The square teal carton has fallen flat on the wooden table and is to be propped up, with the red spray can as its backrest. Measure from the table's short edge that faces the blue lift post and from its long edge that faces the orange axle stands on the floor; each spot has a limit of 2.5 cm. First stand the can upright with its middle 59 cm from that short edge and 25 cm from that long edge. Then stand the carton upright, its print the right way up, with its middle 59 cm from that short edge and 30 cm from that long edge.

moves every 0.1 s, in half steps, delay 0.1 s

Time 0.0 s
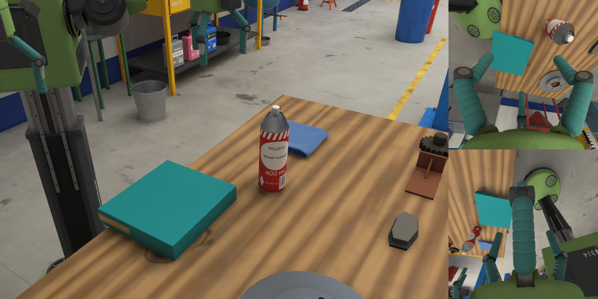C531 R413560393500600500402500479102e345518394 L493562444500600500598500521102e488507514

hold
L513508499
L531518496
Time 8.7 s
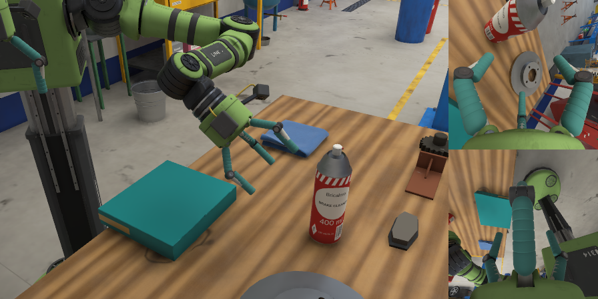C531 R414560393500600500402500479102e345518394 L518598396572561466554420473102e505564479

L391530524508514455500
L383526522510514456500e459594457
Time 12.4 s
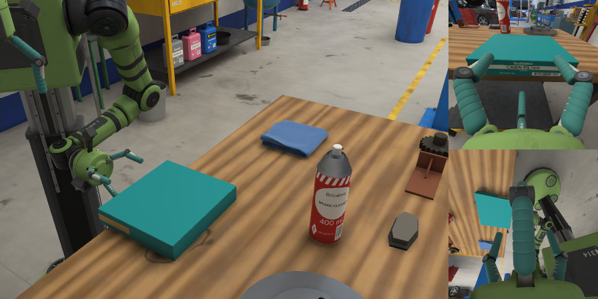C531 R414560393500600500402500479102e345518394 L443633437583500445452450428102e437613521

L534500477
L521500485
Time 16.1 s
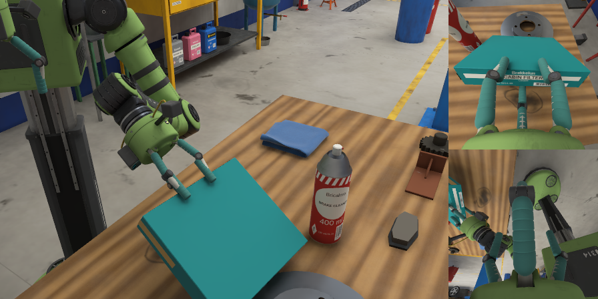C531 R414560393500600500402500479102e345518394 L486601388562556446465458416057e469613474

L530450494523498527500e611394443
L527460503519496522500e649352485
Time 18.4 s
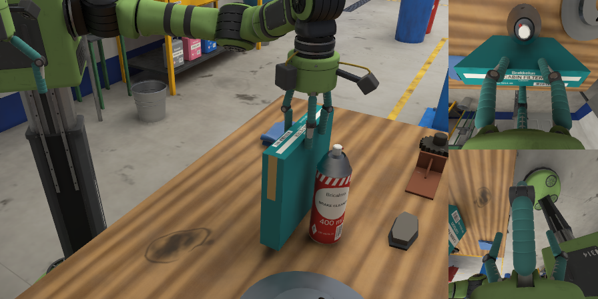C531 R414560393500600500402500479102e345518394 L535586409501600499495499400057e505554468

L521522485
L518524488
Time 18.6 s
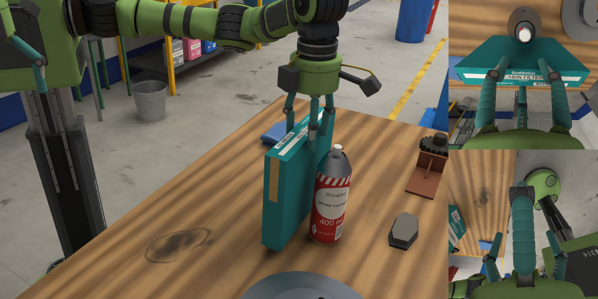C531 R414560394500600500402500479102e345518394 L536587409500600500495500400057e505554466

L509522494
L504516498
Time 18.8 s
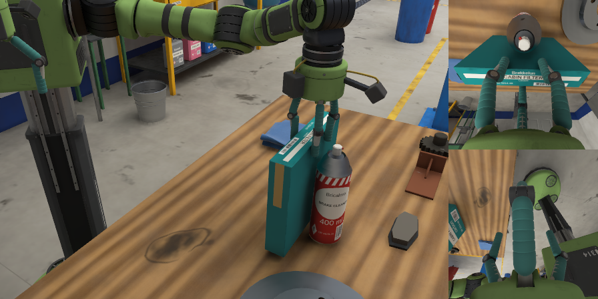C531 R414560393500600500402500479102e345518394 L538589407500600500495500400057e504555464

L500510500
hold
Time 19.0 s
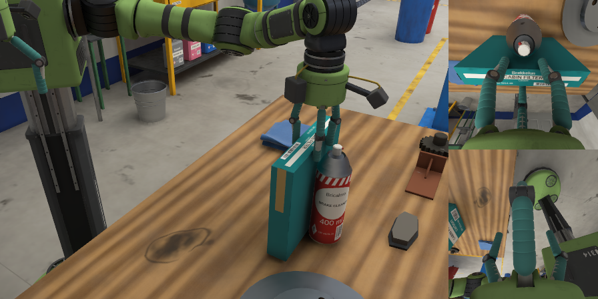C531 R414560393500600500402500479102e345518394 L538591407500600500495500400057e504555464

L500500500
hold
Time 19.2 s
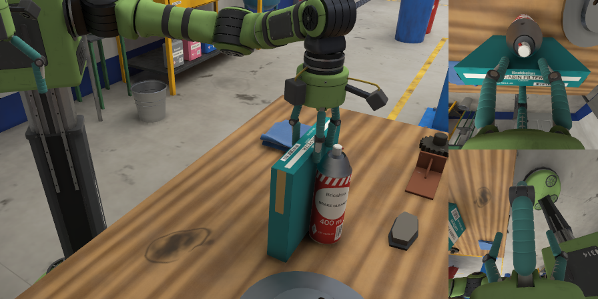C531 R414560394500600500402500479102e345518394 L538592407500600500494500400057e504555464

hold
hold
L499500502500500500511
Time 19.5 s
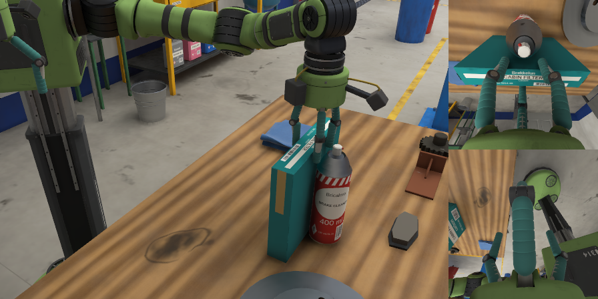C531 R414560393500600500402500479102e345518394 L539592407500600500494500400057e504555464

hold
hold
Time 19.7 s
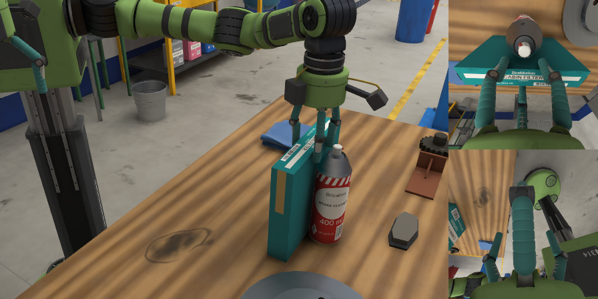C531 R414560393500600500402500479102e345518394 L539592407500600500495500400063e504555464

L500500500
L500496500
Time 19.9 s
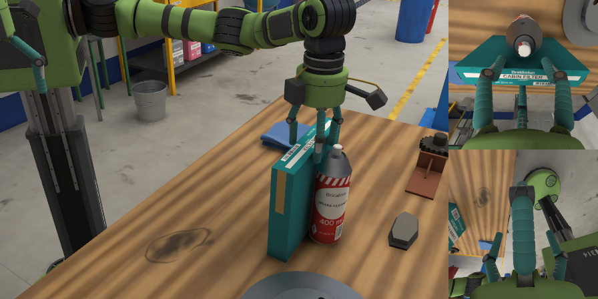C531 R413560393500600500402500479102e345518394 L538592407500600500495500400068e504555464

L500480500
L497462501
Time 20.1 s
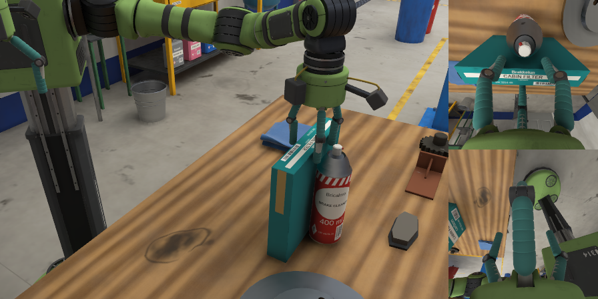C531 R414560393500600500402500479102e345518394 L539591407500600500495500400068e504555464

L491440506496500495500
L481428514494500491534e510472533
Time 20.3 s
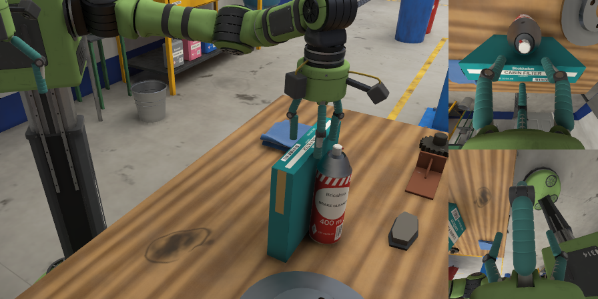C531 R414560393500600500402500479102e345518394 L538588407500600500494500400068e504555464

L469424522490500486500
L461432530489500483500
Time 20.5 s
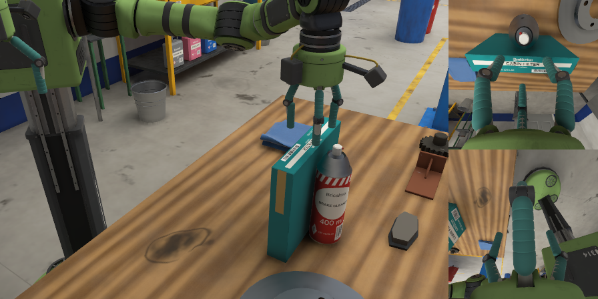C531 R414560393500600500402500479102e345518394 L537582408503600498494498400080e505553466

L463446528488500485500
L471460522490500489500
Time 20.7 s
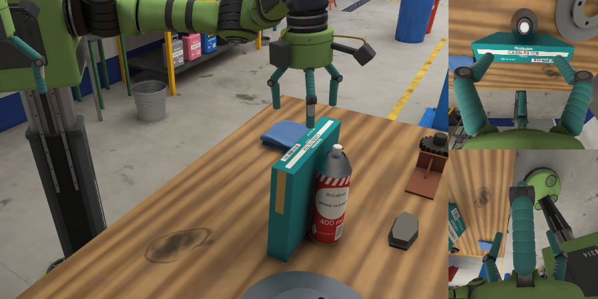C531 R413560394500600500402500479102e345518394 L533576411509599494494495400102e506551471

L483476511494500494500
hold
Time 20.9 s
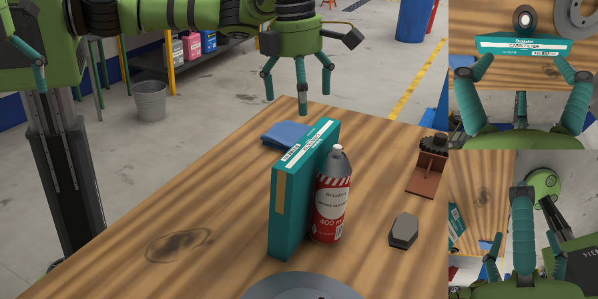C531 R413560394500600500402500479102e345518394 L531572412512599491494492401102e507549476

hold
L500500500
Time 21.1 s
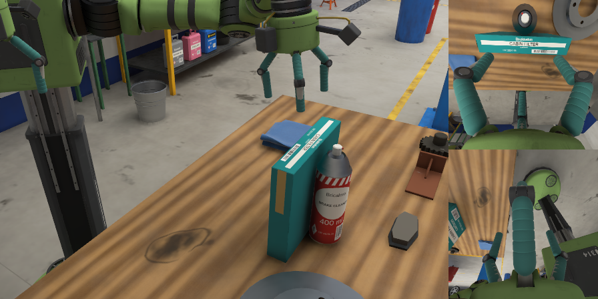C531 R413560393500600500402500479102e345518394 L530572413513599491494492401102e507549477

hold
hold
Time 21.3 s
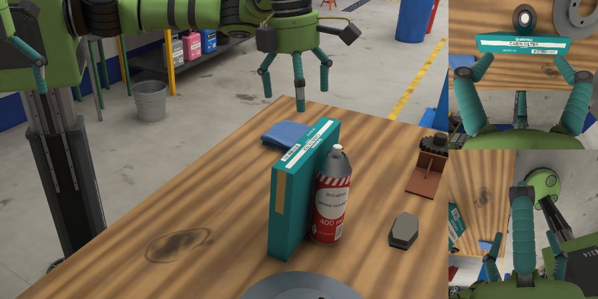C531 R414560393500600500402500479102e345518394 L531572413513599491494492401102e507549477

hold
hold
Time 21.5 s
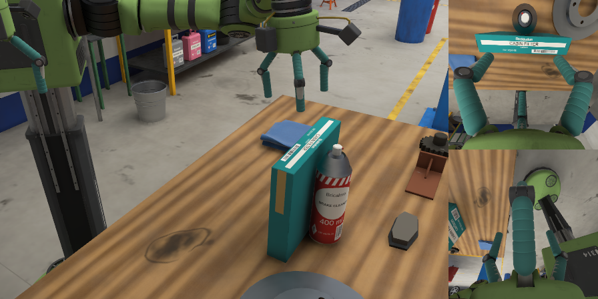C531 R414560394500600500402500479102e345518394 L530572413513599491494492401102e507549477

hold
hold
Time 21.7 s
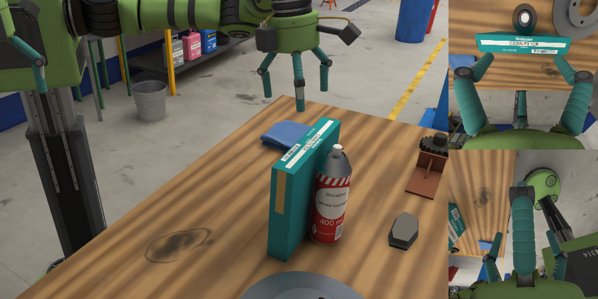C531 R414560393500600500402500479102e345518394 L530572413513599491494492401102e507549477

hold
hold
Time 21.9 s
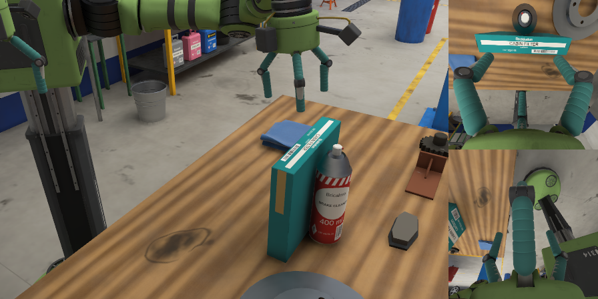C531 R414560393500600500402500479102e345518394 L530572413512599491494492401102e507549477

done
